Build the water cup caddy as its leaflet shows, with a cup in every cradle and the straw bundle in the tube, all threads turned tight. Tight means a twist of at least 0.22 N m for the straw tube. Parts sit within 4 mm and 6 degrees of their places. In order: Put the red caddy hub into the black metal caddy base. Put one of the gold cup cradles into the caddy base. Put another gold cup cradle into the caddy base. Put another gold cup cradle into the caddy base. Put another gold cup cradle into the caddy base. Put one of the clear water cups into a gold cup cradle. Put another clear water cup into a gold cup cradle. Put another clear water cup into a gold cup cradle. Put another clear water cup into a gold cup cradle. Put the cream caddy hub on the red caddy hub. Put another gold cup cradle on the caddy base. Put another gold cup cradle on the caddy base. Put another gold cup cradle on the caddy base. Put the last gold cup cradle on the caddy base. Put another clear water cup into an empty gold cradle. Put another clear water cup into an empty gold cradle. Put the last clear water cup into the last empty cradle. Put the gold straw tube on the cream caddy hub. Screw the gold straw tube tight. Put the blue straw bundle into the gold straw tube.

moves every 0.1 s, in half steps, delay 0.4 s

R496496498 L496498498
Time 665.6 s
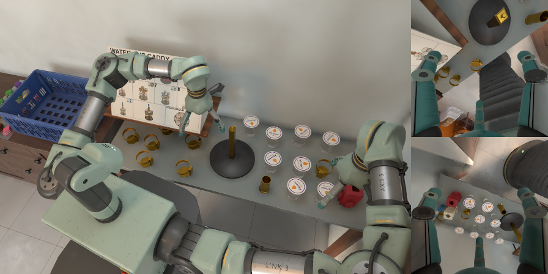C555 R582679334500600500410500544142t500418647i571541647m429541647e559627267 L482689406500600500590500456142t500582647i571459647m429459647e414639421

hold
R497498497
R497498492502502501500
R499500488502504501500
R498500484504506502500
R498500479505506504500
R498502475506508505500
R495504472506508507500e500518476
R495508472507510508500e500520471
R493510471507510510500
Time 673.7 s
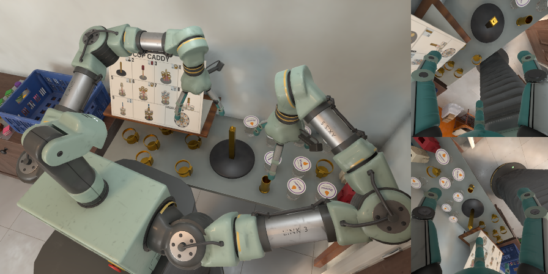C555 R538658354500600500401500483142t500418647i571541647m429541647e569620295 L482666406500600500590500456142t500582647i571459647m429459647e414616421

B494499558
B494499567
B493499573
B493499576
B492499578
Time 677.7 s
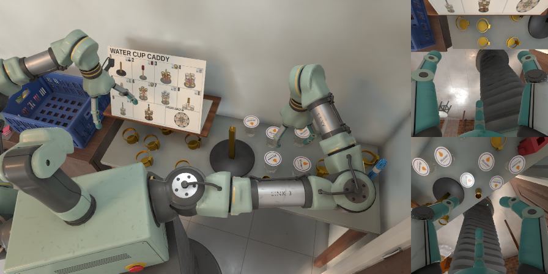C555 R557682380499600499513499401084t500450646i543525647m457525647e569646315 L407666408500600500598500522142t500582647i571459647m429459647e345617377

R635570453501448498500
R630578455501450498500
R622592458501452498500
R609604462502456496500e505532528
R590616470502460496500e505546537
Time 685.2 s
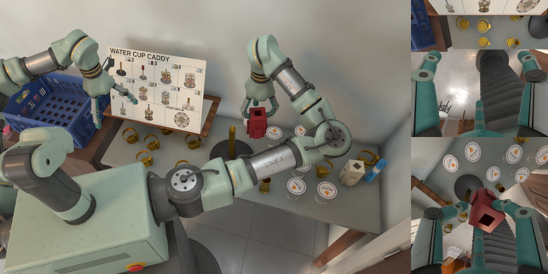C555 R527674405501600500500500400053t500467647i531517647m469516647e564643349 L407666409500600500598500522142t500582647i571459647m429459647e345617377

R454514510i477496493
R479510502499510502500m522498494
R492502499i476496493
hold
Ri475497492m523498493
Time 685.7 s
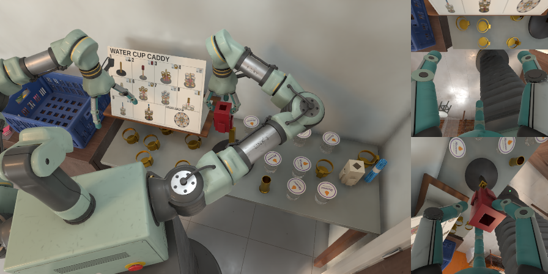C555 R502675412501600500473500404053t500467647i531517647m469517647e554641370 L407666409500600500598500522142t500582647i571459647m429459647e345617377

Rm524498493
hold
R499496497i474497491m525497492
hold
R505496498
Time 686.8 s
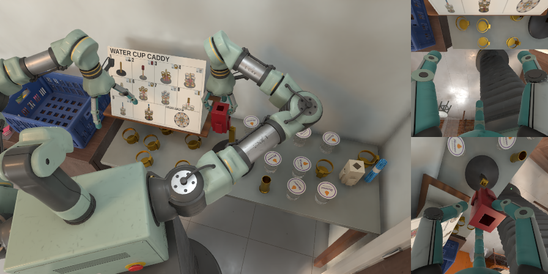C555 R501677413500600499471499404053t500467647i531517647m469517647e553641372 L407666408500600500598500522142t500582647i571459647m429459647e345617377

R524514500i471496490
R508514497m529496490
Ri471496489
R497502497i470496489
Rm530495489
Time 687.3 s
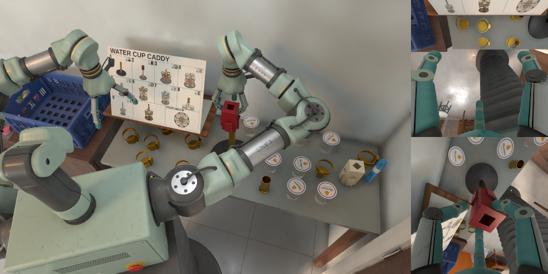C555 R510677414499600500469499405053t500467647i531517647m469517647e556642366 L407666408500600500598500522142t500582647i571459647m429459647e345617377

hold
hold
Ri469496488m531495488
R499500497
R499506497m532495488
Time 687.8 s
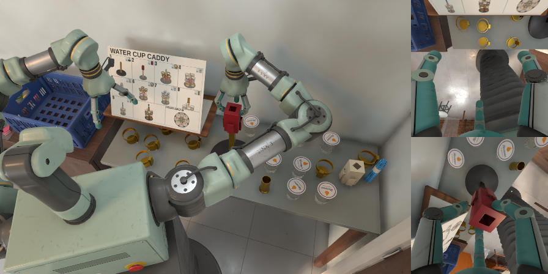C555 R512680414499600500469500405053t500467647i531517647m469517647e557643365 L407666409500600500598500522142t500582647i571459647m429459647e345617377

R499510497i468496488
R497512497499502502500
R497512497i468495487m533495487
R497510497i467495487
R499510497500500500500
R499512497m534494487
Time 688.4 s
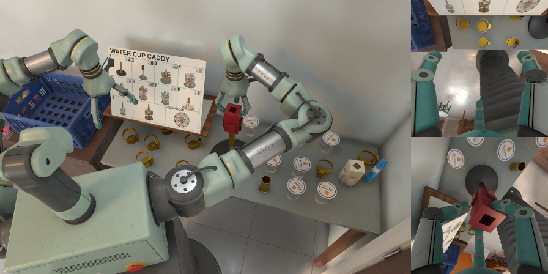C555 R512682414499600500469500405053t500467647i531517647m469517647e557643364 L407666409500600500598500522142t500582647i571459647m429459647e345617377

R499510497i466495486m534494486
hold
Rm535494486
hold
Ri465495485
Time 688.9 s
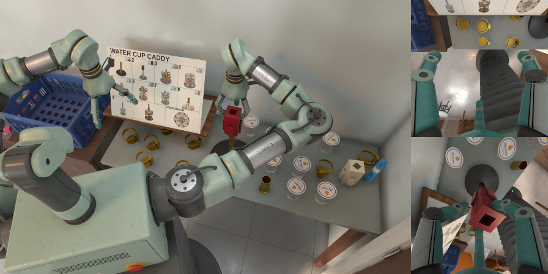C555 R512685414499600500468499405053t500467647i531517647m469517647e558644364 L407666408500600500598500522142t500582647i571459647m429459647e345617377

Rm535494485
Rm536494485
R499506497497500501500
R499518497495500502500i464495485
R499536497488500503500m537493484
R498550499482500505500i464495484
R500564500475500506500
R499572502472500509500i463495484m538493484
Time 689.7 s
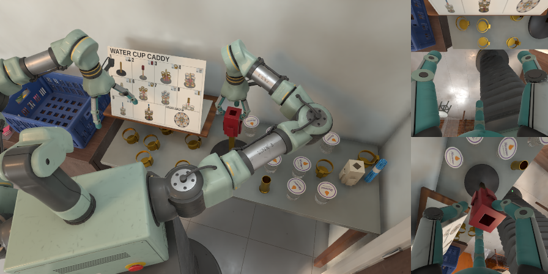C555 R512686414498600499468499405053t500467647i531517647m469517647e558645364 L407666408500600500598500522142t500582647i571459647m429459647e345617377

R500576500469500510500i463495484
R500578500469500510500m538493483
R500580500469500510500m539493483
R500580500469500510500
R500580500469500510500i462495483
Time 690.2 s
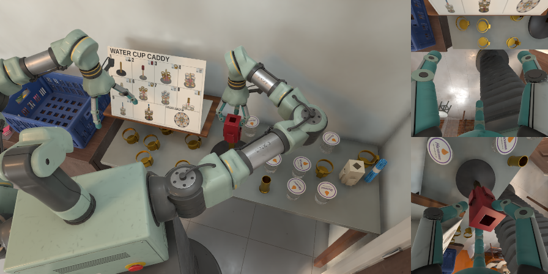C555 R512698415494599484469483406053t500467647i530517647m469517647e556648366 L407666409500600500598500522142t500582647i571459647m429459647e345617377

R500580500470500508500m540493482
R501582498477500507500
R499582497485500504500i462495483
R499578497492500503500i461495483
R500572496m541492481
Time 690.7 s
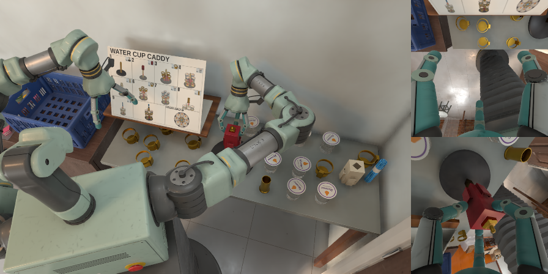C555 R512714415486592463471461413053t500467647i530516646m469517647e552654372 L407666408500600500598500522142t500582647i571459647m429459647e345617377

R500558496
R500544496
R499526497m541493481
Ri460495483
hold
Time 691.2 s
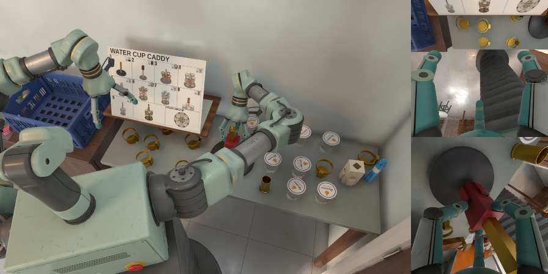C555 R512731415484588455473452416052t500467647i530516646m469517647e547662377 L407666409500600500598500522142t500582647i571459647m429459647e345617377

hold
Ri460495482
Rm542493481
R499498497i459495482
R500504496
R500508496
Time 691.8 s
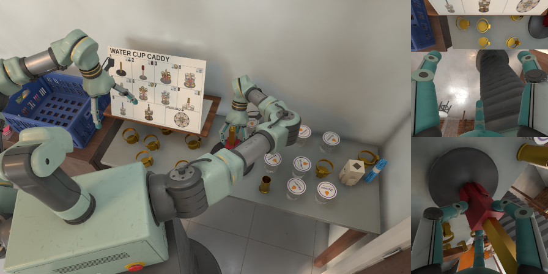C555 R512736415484588455473453416052t500467647i530516646m469517647e546665377 L407666408500600500598500522142t500582647i571459647m429459647e345617377

R499510497
R499508497i459496482
R499496497m542494480
hold
R499496497
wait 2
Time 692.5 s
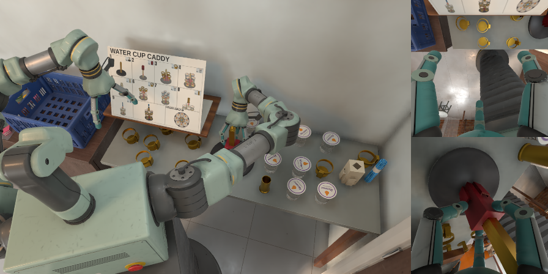C555 R512737415484588455473452416053t500467647i530517646m469517647e546666377 L407666408500600500598500522142t500582647i571459647m429459647e345617377

hold
Rt500497500i461497483m540496482
Rt500489500i468502487m534500485
Rt500481500i476507491m526506489
Rt500484500i479509492m524507491
Ri482509493m521507492
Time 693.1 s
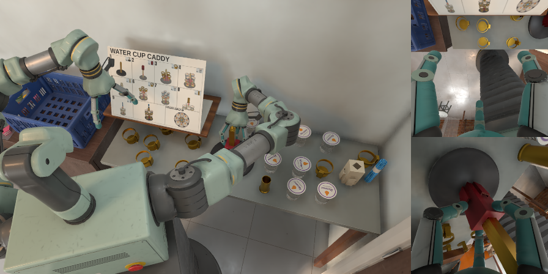C555 R512737415484588455473453416053t500467647i530517646m469517647e546665377 L407666409500600500598500522142t500582647i571459647m429459647e345617377

Ri484509495m519506494
Ri487509496m517506495
Ri489510497m515507496
Ri491510498m513508497
Ri494508499m510509498
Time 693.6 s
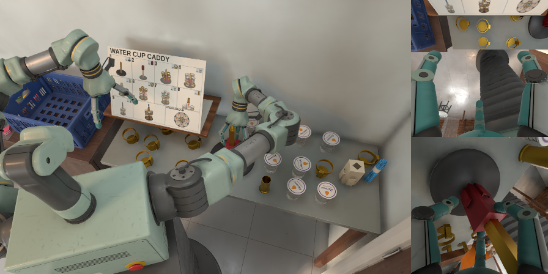C555 R512737415484588455473453416070t500448647i530522645m468523645e546666377 L407666409500600500598500522142t500582647i571459647m429459647e345617377

Ri497507500m507506499
Ri499506500m504506499
Ri501505500m501505500
Ri503503500m499504500
Ri504501501m497503501
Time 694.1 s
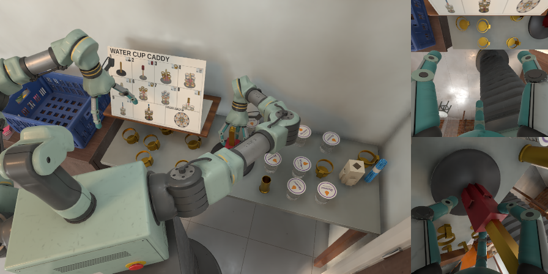C555 R512737415484588455472453416075t500447647i532528645m468527645e546666377 L407666409500600500598500522142t500582647i571459647m429459647e344617377

Ri506500501m495501501
Ri508496501m494500501
Ri508494501m492498501
Ri506494500m492495500
Ri504497500m493495500
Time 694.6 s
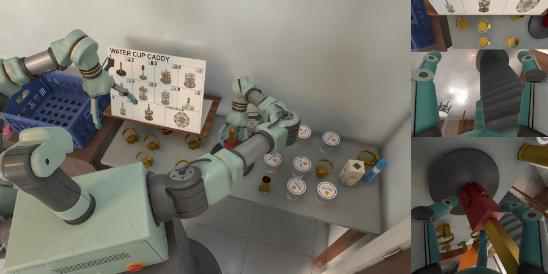C555 R512737414484588455472452417083t500447647i536533646m466532646e546666377 L407666408500600500598500522142t500582647i571459647m429459647e345617377

hold
hold
R499476502
R501452507
R502420510
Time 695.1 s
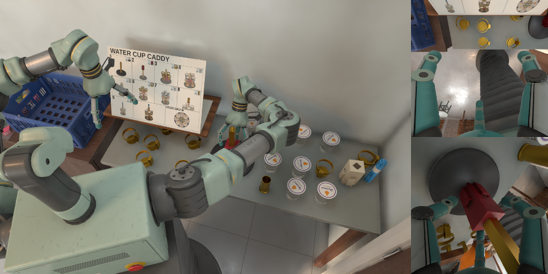C555 R512737414484588455473452417089t500447647i545527647m455527647e546666377 L407666408500600500598500522142t500582647i571459647m429459647e345617377

R499400508t500504500i497498500m504498500
R480390486t500512500i490494500m510494500
R457394463t500512500i490494500m510494500
R430414446t500512500i490494500m510494500
R405438442t500512500i490494500m510494500
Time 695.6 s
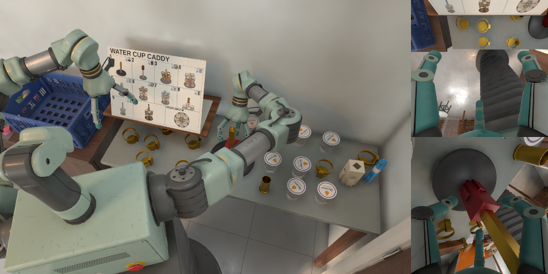C555 R512729416484588455473452417090t500447647i546527647m454527647e546663377 L407666409500600500598500522142t500582647i571459647m429459647e345617377

R379470452500502500500t500512500i489494500m510494500
R357496466503506499500t500513500i489494500m510494500
R348522486506516496500t500512500i489494500m510494500
R345538503513526495500t500506500i491494500m510494500
R349548513519536493500t500504500i495497500m505497500
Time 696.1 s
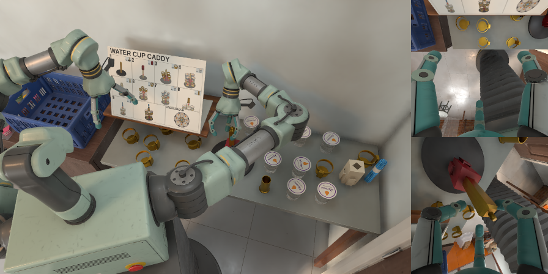C555 R503713410484588456472453416060t500464647i533519647m467519647e549656376 L407666408500600500598500522142t500582647i571459647m429459647e345617377

R355552520522542490500t500502499i498499499m501499499
R361554525523546488500t500507498i493496497m506497497
R367554528522548486500t500501500i499499500m502499500
R372552530520546485500
R379550531520544485500i502501501
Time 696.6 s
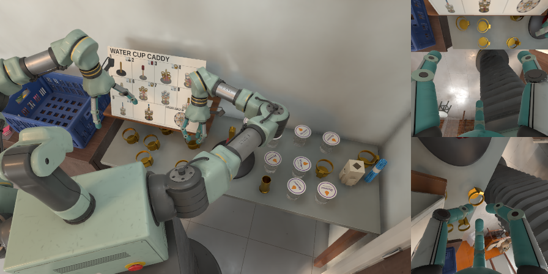C555 R474717408483591463461459417028t500478647i519511647m481511647e538665385 L407666409500600500598500522142t500582647i571459647m429459647e345617377

R388548529518540484500
R395544527516538485500
R401542525514536484500
R405540525513532486500
R410538525511530485500e394504527
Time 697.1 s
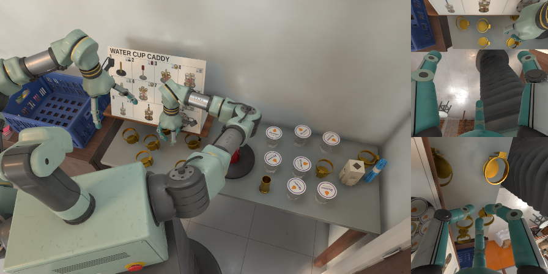C555 R448728415484597482434475429023t500481647i517510646m483510646e520677394 L407666408500600500598500522142t500582647i571459647m429459647e345617377

R414536525510528487500e396492526
R419532525508526486500e400484523
R424532523508522488500e402484517
R435528519507520490500e412490511
R447524516506518492500
